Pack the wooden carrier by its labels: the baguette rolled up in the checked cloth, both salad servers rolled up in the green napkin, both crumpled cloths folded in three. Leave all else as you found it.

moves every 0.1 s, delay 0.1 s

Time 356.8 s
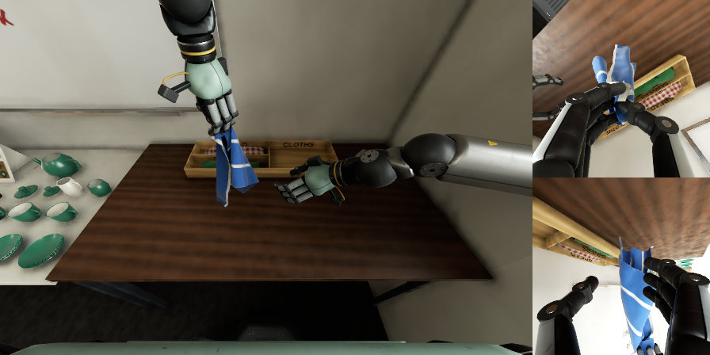C546 R519597341436562544448508415060t500460645i523538646m500538647r477537647e634541279 L473556349498599513421490560001t500505642i523497644m500487647r477495644e422483282 E500546

R494497501498509500500 L505498507500483497500e514498503
R494496500498508501500 L505497507500483497500i500502499
R494496500499508501500 L505497507500483498500
R494497500499509500500 L505498507499483498500e515502506
R494498501499509500500 L505498508500483498500e516500503
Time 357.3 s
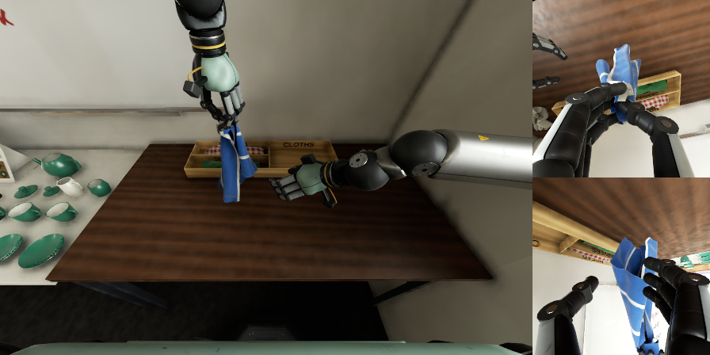C546 R516596342443563553435504424060t500460645i523538646m500538647r477537647e630538285 L476555354498599511405495532001t500505642i523498644m500487648r477495645e429483285 E500546

R494497501499509500500 L505497508500483498500e514501505
R494496500499509500500 L505497507500483497500e512504508
R494496500499509501500 L505498507500483497500e512505509
R493497500499509501500 L505499507499483498500e514504507
R494497500499508500500 L506498507499483498500e516502505
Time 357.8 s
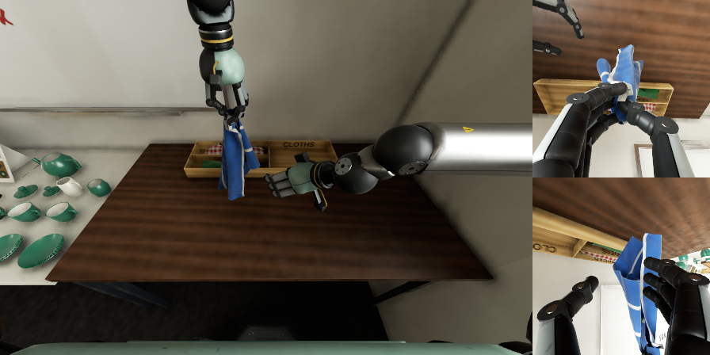C546 R513594343451563560423502436060t500460645i523538646m500538647r477537647e622533292 L480554358499600510400499500000t500505642i523498643m500487648r477495645e436484287 E500546

R494498500498508500500 L505497507500483498500e514504505
R494497501498508500500 L505497507500484498500e512506507
R496497500500506500500 L502498504500490498500e508505506
Le503503503
R499499498500500500500
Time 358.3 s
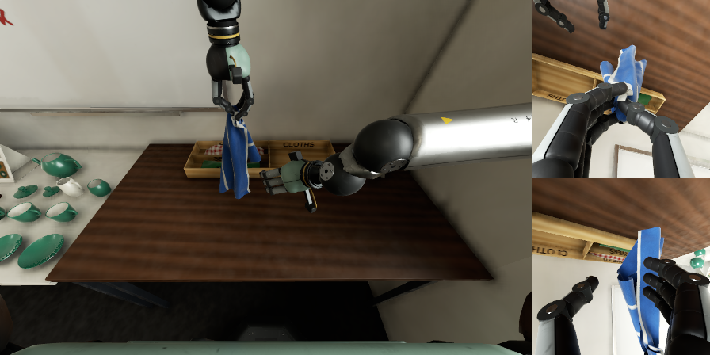C546 R511593344459564565416500446060t500460645i523538646m500538647r477537647e613526298 L482553362500600509403502475000t500505642i523498643m500486648r477495645e442485289 E500546

hold
R500499499
hold
L499500499
hold
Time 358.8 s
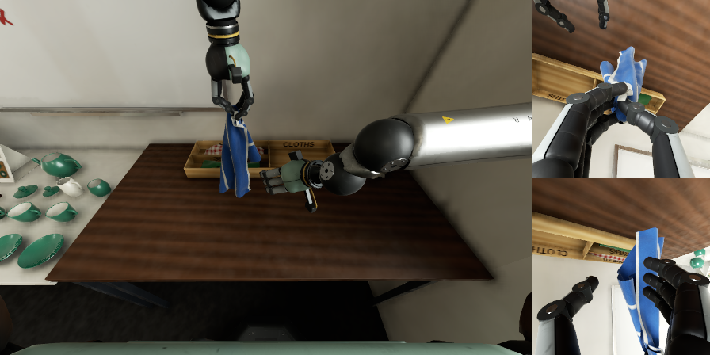C546 R511593344458564564416500446060t500460645i523538646m500538647r477537647e613526298 L482553362500600509403502475000t500505642i523498643m500486648r477495645e441485289 E500546

hold
hold
hold
hold
hold
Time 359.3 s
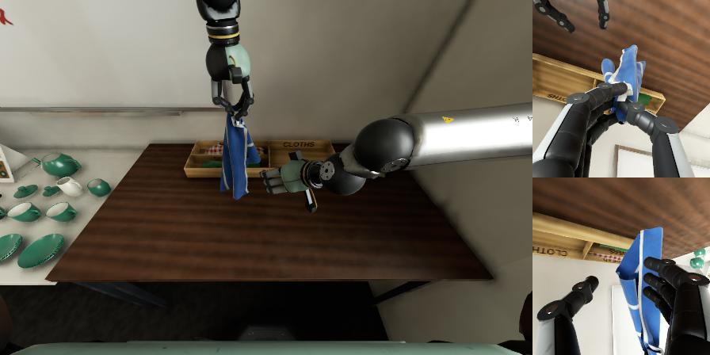C546 R511593344458564564416500446060t500460645i523538646m500538647r477537647e613526298 L482553362500600509403502475000t500505642i523498643m500486648r477495645e441485289 E500546

hold
hold
hold
hold
hold
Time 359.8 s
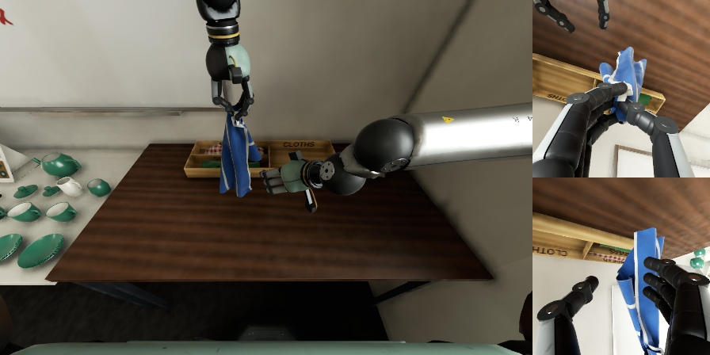C546 R511593344458564564416500446060t500460645i523538646m500538647r477537647e613526298 L482553362500600509403502475000t500505642i523498643m500486648r477495645e441485289 E500546

hold
hold
hold
hold
hold
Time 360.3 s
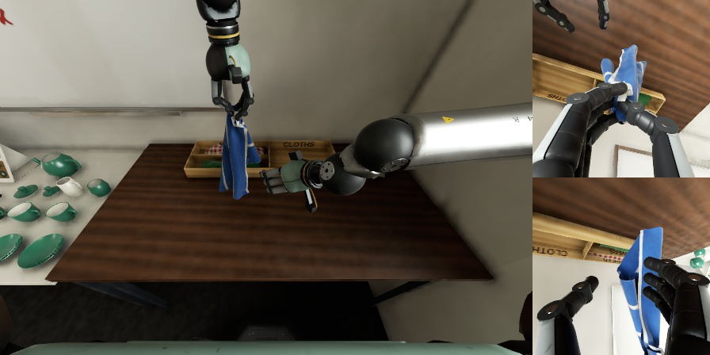C546 R511593344458564564416500446060t500460645i523538646m500538647r477537647e613526298 L482553362500600509403502475000t500505642i523498643m500486648r477495645e441485289 E500546

hold
hold
hold
hold
hold
